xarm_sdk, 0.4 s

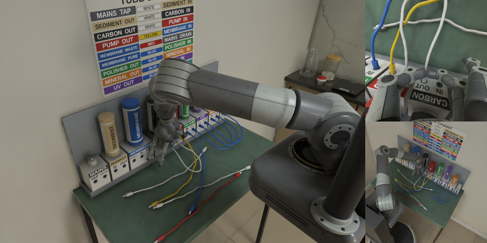R 655 60 938, 15 -15 -98, -17 97 -18, 0, tips 0 -11 159, 30 95 176, 0 9 160, -30 107 171. Base. Camera -139 623 1715, 65 -53 -55, -63 -78 0
arm.set_servo_cartesian([655.5, 59.6, 938.0, -169.8, 6.6, -169.0])
arm.set_gripper_position(0)
arm.move_thumb(0.0, -11.2, 159.1)
arm.move_index(30.3, 95.0, 176.1)
arm.move_middle(0.0, 9.1, 159.9)
arm.move_ring(-30.3, 107.3, 170.8)
base.move(0.0, 0.0, 0.0)

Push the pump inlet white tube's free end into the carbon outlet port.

arm.set_servo_cartesian([651.9, 59.7, 937.6, -169.8, 7.2, -169.0])
arm.move_thumb(0.0, 5.3, 147.4)
arm.move_index(30.3, 94.8, 176.2)
arm.move_middle(0.0, -15.6, 142.6)
arm.move_ring(-30.3, 107.5, 170.9)
base.move(0.2, 0.0, 0.0)
